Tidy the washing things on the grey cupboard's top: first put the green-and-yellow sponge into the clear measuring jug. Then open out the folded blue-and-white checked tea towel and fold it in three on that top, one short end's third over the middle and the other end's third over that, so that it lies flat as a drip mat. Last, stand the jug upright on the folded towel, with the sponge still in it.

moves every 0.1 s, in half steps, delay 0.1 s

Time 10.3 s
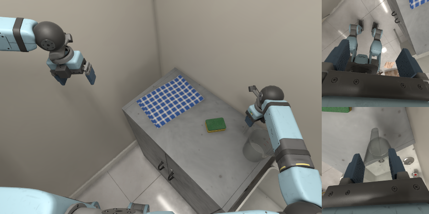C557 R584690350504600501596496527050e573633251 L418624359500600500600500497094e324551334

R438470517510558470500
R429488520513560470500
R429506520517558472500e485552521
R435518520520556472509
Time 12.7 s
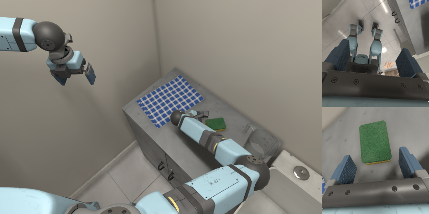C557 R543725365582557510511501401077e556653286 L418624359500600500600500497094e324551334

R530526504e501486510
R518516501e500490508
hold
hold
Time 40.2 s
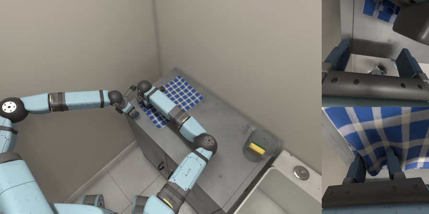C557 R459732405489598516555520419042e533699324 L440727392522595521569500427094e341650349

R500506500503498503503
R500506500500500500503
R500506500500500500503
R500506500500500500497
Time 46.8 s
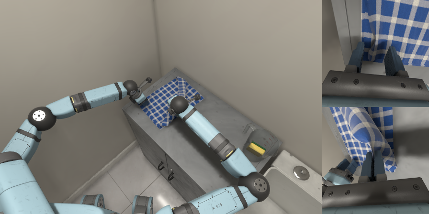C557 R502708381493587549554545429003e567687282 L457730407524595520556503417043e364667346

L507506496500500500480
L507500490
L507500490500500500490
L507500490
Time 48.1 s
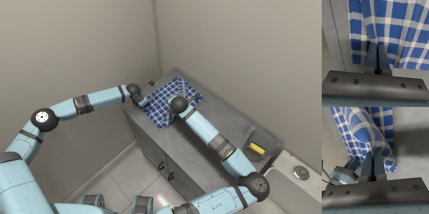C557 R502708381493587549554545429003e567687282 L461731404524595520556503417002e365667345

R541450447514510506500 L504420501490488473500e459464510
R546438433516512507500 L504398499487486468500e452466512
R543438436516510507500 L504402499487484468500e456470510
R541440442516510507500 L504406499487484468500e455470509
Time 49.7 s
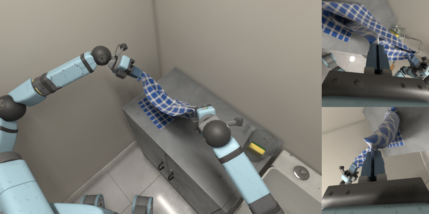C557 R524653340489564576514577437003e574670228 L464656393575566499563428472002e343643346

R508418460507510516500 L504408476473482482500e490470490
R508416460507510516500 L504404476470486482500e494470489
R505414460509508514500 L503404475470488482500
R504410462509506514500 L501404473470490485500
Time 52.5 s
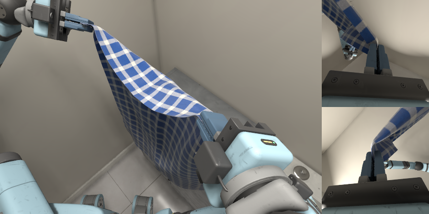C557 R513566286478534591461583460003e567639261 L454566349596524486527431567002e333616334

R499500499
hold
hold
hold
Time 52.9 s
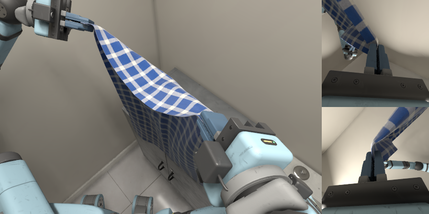C557 R513566286478534591461583460003e567639261 L454566349596524486527431567002e333616334

hold
hold
hold
hold
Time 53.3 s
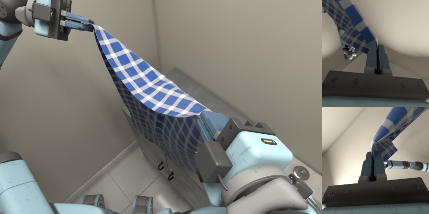C557 R513566286478534591461583460003e567639261 L454566350596524486527431567002e333616334

hold
hold
hold
hold
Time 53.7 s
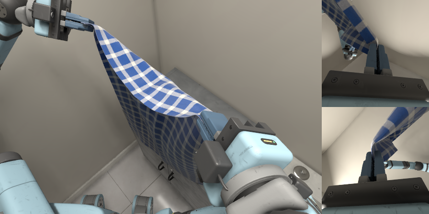C557 R513566286478534591461583460003e567639261 L454566350596524486527431567002e333616334

hold
hold
hold
hold
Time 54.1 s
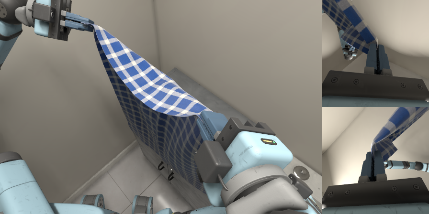C557 R513566286478534591461583460003e567639261 L454566350596524486527431567002e333616334

hold
hold
hold
hold
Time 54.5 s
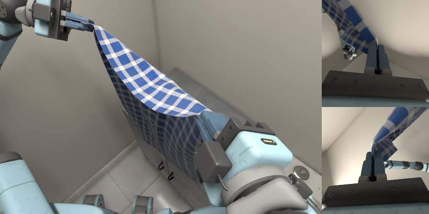C557 R513566286478534591461583460003e567639261 L454566350596524486527431567002e333616334

hold
hold
hold
hold
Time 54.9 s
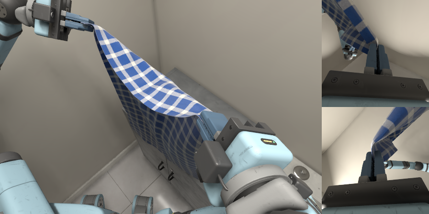C557 R513566286478534591461583460003e567639261 L454566350596524486527431567002e333616334

hold
hold
hold
hold
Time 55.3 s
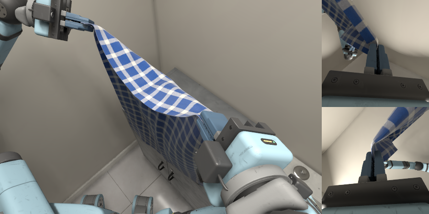C557 R513566286478534591461583460003e567639261 L454566350596524486527431567002e333616334

hold
hold
hold
hold
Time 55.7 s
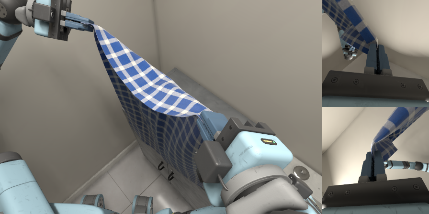C557 R513566286478534591461583460003e567639261 L454566350596524486527431567002e333616334

hold
hold
hold
hold
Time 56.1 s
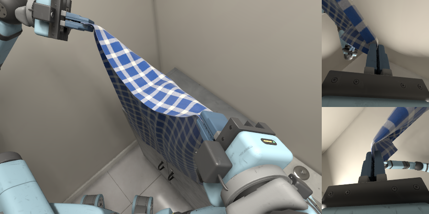C557 R513566286478534591461583460003e567639261 L454566350596524486527431567002e333616334

hold
hold
hold
hold
R487502493501502501500 L496502501500500503500
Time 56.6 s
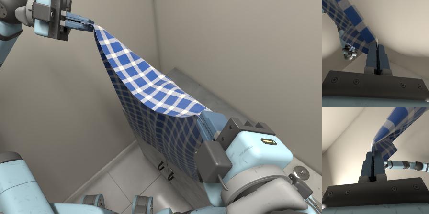C557 R513566286478534591461583460003e567639261 L454566350596524486527431567002e333616334

R474502483 L492502503500502506500
R469502480503502503500 L489502503500502506500
R469504480503504503500 L489504500500500506500
R470504482503504503500 L490506501500500506500
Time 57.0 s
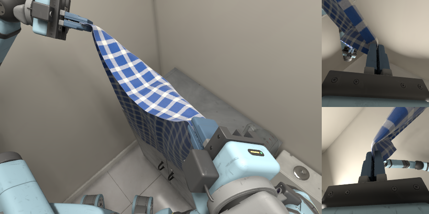C557 R509566283479533592460583461003e566637262 L452566350595527485530432567002e333616334

R472504483503502503500 L492506503501502504500
R473510485503502503500 L493512504501502504500
R477518486501502504500 L494520503501500507500
R487538493499502504500 L499538504502496516500
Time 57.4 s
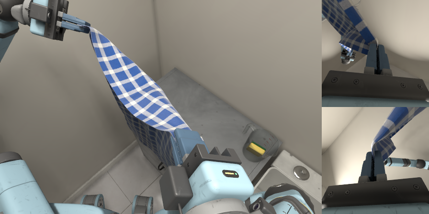C557 R503568279480530593457583464003e565634262 L450568351594531484533433566002e332616334

R497560500496500504500 L503558506502492524500
R509576506496498504500 L507574507502492530500e490490493
R516584510496498504500 L509582508503490531500
R517584517493500504500 L509582511503490531500
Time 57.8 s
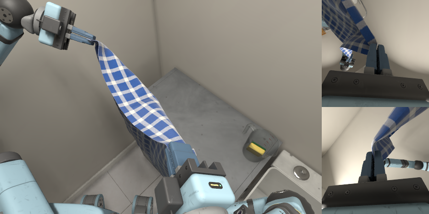C557 R501580279480531593454581463003e569644258 L450580352588545489541438567002e330615334

R519578524493500504500 L510578518504490530500
R527570535496500504500 L514570528504490518500
R536564546496502504500 L520562534504490504500e501512507
R544556561494504503500 L524556541504490496500e500518511
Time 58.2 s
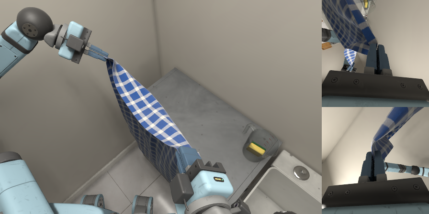C557 R507599286479534592451577460003e575667243 L454599357578562498546444569002e331616334

R549548570494504503500 L523550545503490491500e503522514
R554546576497506503500 L526548551504490490500
R557544579497506503500 L527546555504488490500
R557542579497506503500e496530468 L529544554504488490500
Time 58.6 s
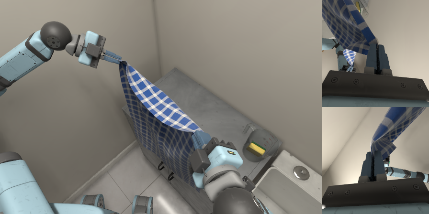C557 R516609299481536591448575459003e575676234 L458609366581558505539440570002e332620337

R556542580497506503500e497524477 L526542554504490490500
R556542580496506504500 L524542555504490490500
R556542580496506504500 L526542556504488490500
R554540582497506503500 L529540556504488490500
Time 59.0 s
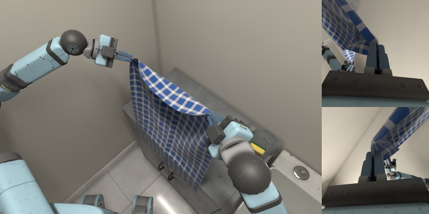C557 R530620319483539591444572459003e574681227 L465620379585551514527435571002e337628341

R554538584497506503500 L527538558506490489500
R551538587499508504500 L526538559506488489500e523526508
R547536589500508503500 L524536561507486487500e524522507
R547532589500508503500 L524534561507486487500e525526505
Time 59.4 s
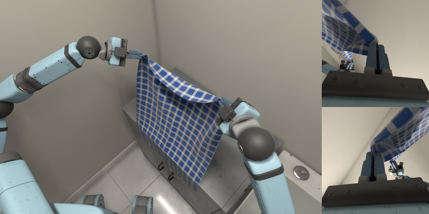C557 R540628335486540590441570460003e574680228 L471627391587544522517431571002e341633343

R547530592501508504500 L524534561507486487500e528530505
R544530594501508504500 L524534563508486486500e531530505
R542530594501508504500 L524532563508486486500
R542528594503508503500 L523530565508484486500
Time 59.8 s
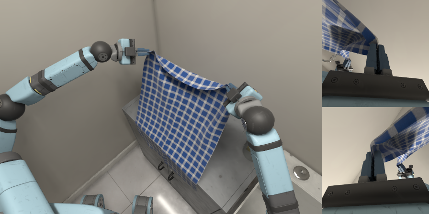C557 R552636358490540591436568464003e575675237 L477636406588532535501426567002e350641344

R543526596503508503500 L523528565508484486500
R542528597501508504500 L524530563508486486500
R542528597501508504500 L523528565508486486500
R542526597503508503500 L523528565507486484500
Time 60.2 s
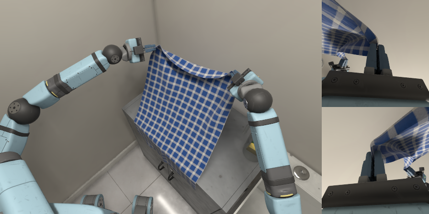C557 R560642376494539592433567467003e575672246 L481641419587522544488423562002e358648344

R539524589503508503500 L522526561507486487500
R522516555 L514518537504490493500
R506504520
hold
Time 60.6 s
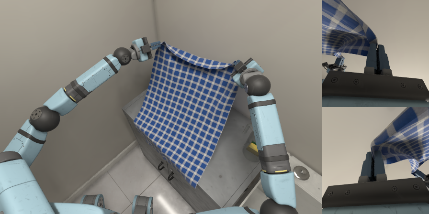C557 R568648393497538593430565471003e574670258 L486648431584513553476422557002e373658341

L496496499
hold
hold
R500498500
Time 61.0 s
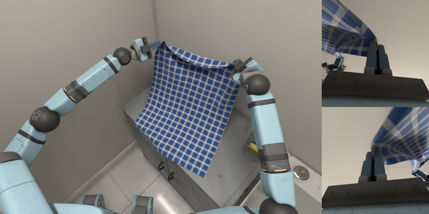C557 R568647393497537593430566472003e574670258 L485647431584513553476422557002e372658341

R499496499 L500498497
R500496500
hold
L500500500
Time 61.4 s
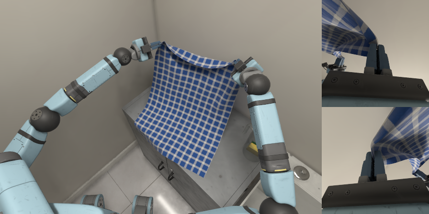C557 R568647393497537593430566472003e574669259 L486647430584513553476422557002e372658341

hold
hold
hold
R500500500
hold
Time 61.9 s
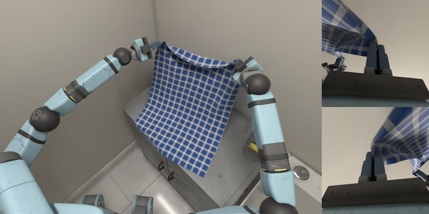C557 R568647393497537593430566472003e574669259 L486647430584513553476422557002e372658341

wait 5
R500514500497498486500 L499514501506500503500
R500528500493494470500 L500528503509500506500
R499534501491494466500 L500534506510500507500
R499534501493494465500 L500534506511500508500
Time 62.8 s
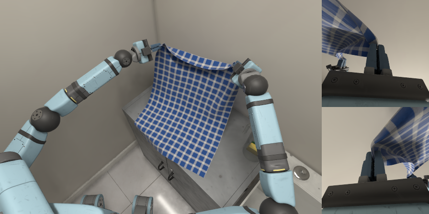C557 R568651393500540591441574468003e574670259 L485651431584513553478419554002e371659342

R500534500493492465500e499496496 L499532504510500510500
R500534500493492465500 L500532503510500510500e497506500
R500532500493492465500 L500532503509500508500e499504501
R500534500491492463500 L499532504509500508500
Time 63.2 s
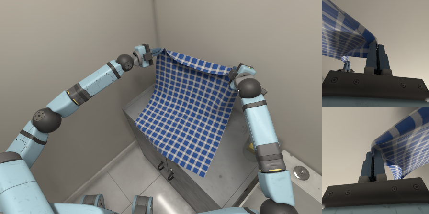C557 R567659394508545589468586460003e574670258 L485659432583515555485413547002e371662342

R500534500493494465500 L499536504511500508500
R499534501491494466500 L500536503511500508500
R499534501491490466500 L500534503510500510500
R500536500491488466500 L500534503511502511500
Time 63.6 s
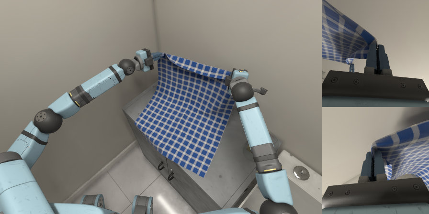C557 R567667394515547587494588453003e574671258 L485667432582516556491409540002e371666343

R500536497490488468500 L500536503513502513500
R499536499488486469500 L500538503514502514500
R497538500487484470500 L500538503514502514500
R499538501487484470500 L500538503514502514500
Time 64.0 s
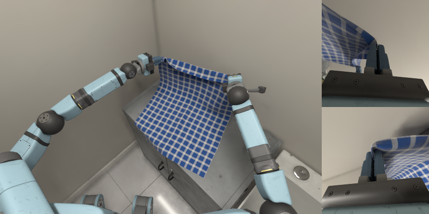C557 R567675393517551584520582446003e574671258 L485675433581518556501405530002e371670343

R500538500488486469500 L500538503514502514500
R499538499487486468500 L499538501514502514500
R499538499487486468500 L499538501513502513500
R500538500487484470500 L499538504514502514500
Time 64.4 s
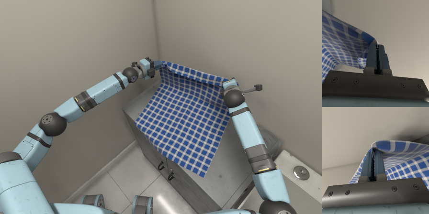C557 R567683393521554581545568443003e574672258 L485683434580520557511403519002e371674343

R500540500487484470500 L500540503514502514500
R500538500488486472500 L500538503513502513500
R499522499493492482500 L499522501
L499506501503500503500
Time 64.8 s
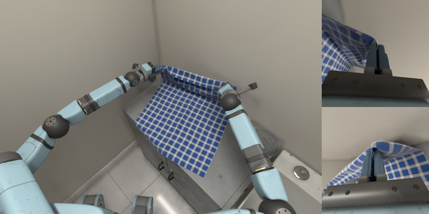C557 R567691393524556579563553443003e574673259 L485691434579522558520403511002e372677343

hold
hold
hold
hold
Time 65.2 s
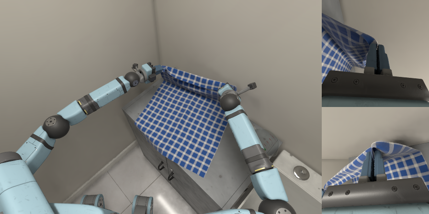C557 R567691393524556579563553443003e574673259 L485691434578522558520403510002e372677342

R500500500 L500500500
R501502501
hold
hold
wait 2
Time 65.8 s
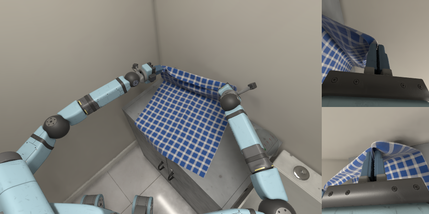C557 R567691394524556579563553443003e574673259 L485691434579522558520403510002e373677342

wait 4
R499514496493496496500 L497514494506504514500e494486503
R499528490489492492500e499498499 L496528487510506527500e490480504
R497532489487492490500e500494497 L494532486512506531500e490482501
R496530487486494492500 L494532483512508531500e493484504
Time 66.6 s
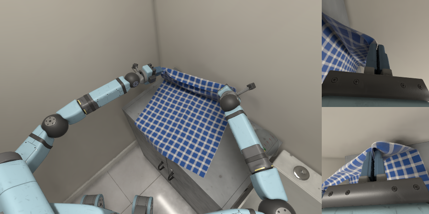C557 R567694393523559577566549443003e574673258 L484694433577528557530405506002e372675343

R494530486484494490500 L493530482510508532500
R494530483484492490500 L493528482510508532500
R494528480484492493500 L491526480510510532500
R491526477483492497500 L490526479509510531500
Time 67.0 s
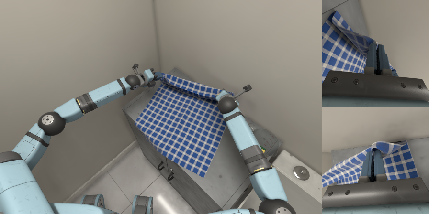C557 R566701389524566572572537442003e574673258 L483701429572541556552415496002e370672344

R486524475482494499500 L490524476506512531500
R484522470480494497500 L489522475504514532500
R483520466480492497500 L487520473504514532500
R484520465480492497500 L486520472506512531500
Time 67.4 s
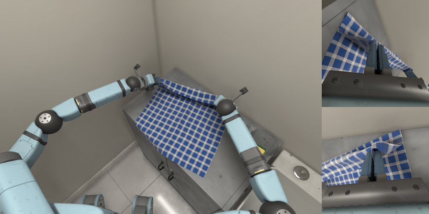C557 R562707383522576562577526441003e575673256 L480707423565557551572432484002e367668344

R484520465482494499500 L486520472504512530500
R483520466480494500500 L487520473503514531500e500482497
R483520466479494499500 L487522473504514532500e504480496
R483520466480494497500 L486520472504512532500e504480496
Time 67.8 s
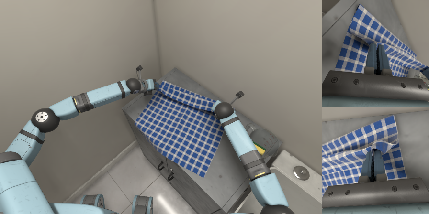C557 R559711376520583553579518442003e575674254 L478711418556567548582449476002e367665345

R483522466482492499500 L486522472504512532500e507486496
R481524465480492500500 L486524472503514531500e507490496
R484526465479494502500 L486526472499514530500e510492496
R483528466479494504500 L486526472495514531500
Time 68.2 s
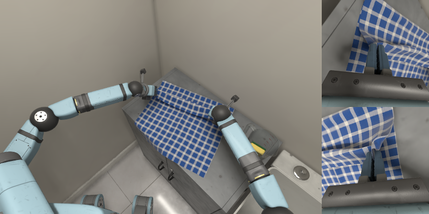C557 R555716367518590539583508445003e575674253 L474716411542579545589473464002e368661343

R483530466479492504500 L486528472492514531500
R483532466479492504500 L486532472492514531500
R483532466479494504500 L486534472493516530500
R484530468480494506500 L487530473493514527500
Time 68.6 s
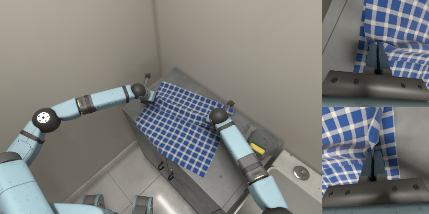C557 R551722361513595527585503448003e575674253 L471722406528588537589490456002e371663342

R490520482487496504500 L493518484494508517500
R497506494 L497506494
hold
R500498500
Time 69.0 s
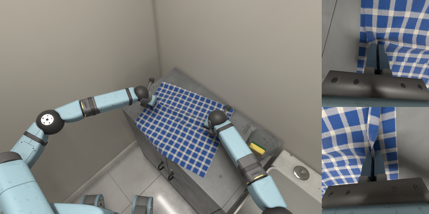C557 R549726356510598518587500450003e575674253 L469726402519593532587500450002e373664341

hold
hold
R499504499 L500504500
R497512497497500500500 L499512496
R497522494496500501500 L497518494499500501500
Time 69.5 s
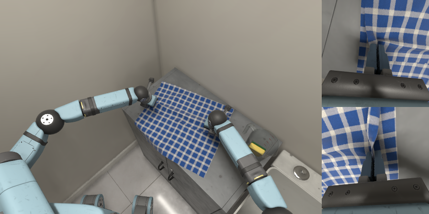C557 R549726356510598518587500450003e575675253 L469726402519593532587500450002e373664342

R497526494496500501500 L496520496
R499522496496500501500 L499516496499500501500
R499512499 L499504499
R499504499 L499496499
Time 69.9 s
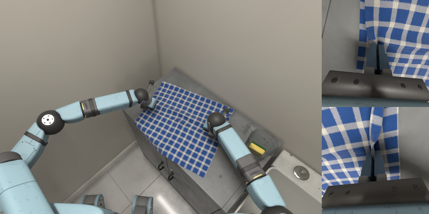C557 R548732355509599515587499450003e575675254 L469730401518593531587500450002e373666342

R499502499 L499498499
R500504500 L500504500
hold
R500504500 L499504501500500500510
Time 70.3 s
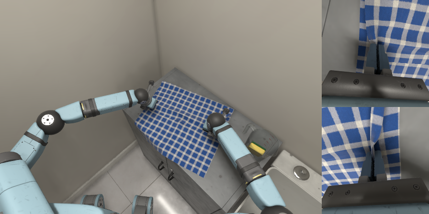C557 R548732355509599515587500450003e575675254 L469730401518593531587500450002e373666342

R500504500 L493502504
R500506500 L489502506500500500523
R500506500 L487500507
R501504499 L487500507500500500512
